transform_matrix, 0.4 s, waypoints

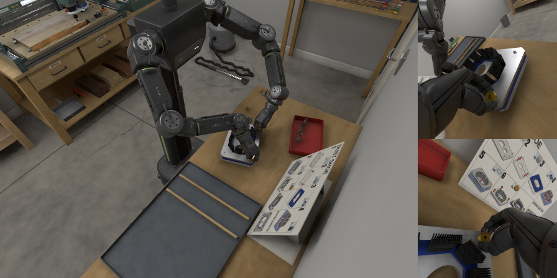R 553 -121 903, 0 0 -100, 97 -25 0, 17, tips 12 23 104, 20 51 105, 5 53 105, -8 36 47, -18 35 43. L 492 61 903, 0 0 -100, 20 98 0, 16, tips 13 -25 104, 20 -54 106, 5 -54 105, -9 -36 47, -18 -35 43. Base. Camera 831 -752 1873, -40 48 -78, 80 59 -5
right matrix: 0.252 0.968 0.002 0.553 0.968 -0.253 0.002 -0.121 0.003 0.002 -1.000 0.903; gripper: 0.017; thumb: 0.012 0.023 0.104; index: 0.020 0.051 0.105; middle: 0.005 0.053 0.105; ring: -0.008 0.036 0.047; little: -0.018 0.035 0.043
left matrix: -0.979 0.203 0.000 0.492 0.203 0.979 0.004 0.061 0.001 0.004 -1.000 0.903; gripper: 0.016; thumb: 0.013 -0.025 0.104; index: 0.020 -0.054 0.106; middle: 0.005 -0.054 0.105; ring: -0.009 -0.036 0.047; little: -0.018 -0.035 0.043
base: 0.000 0.000 0.000

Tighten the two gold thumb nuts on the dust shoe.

right matrix: 0.251 0.968 0.001 0.553 0.968 -0.251 0.000 -0.120 0.000 0.001 -1.000 0.905; thumb: 0.012 0.022 0.104; index: 0.020 0.053 0.105; middle: 0.005 0.055 0.105; ring: -0.008 0.035 0.047; little: -0.018 0.034 0.044
left matrix: -0.979 0.203 0.000 0.492 0.203 0.979 0.005 0.061 0.001 0.005 -1.000 0.904; gripper: 0.017; thumb: 0.013 -0.024 0.104; index: 0.020 -0.055 0.105; middle: 0.005 -0.055 0.105; ring: -0.009 -0.036 0.046
base: 0.001 0.000 0.000
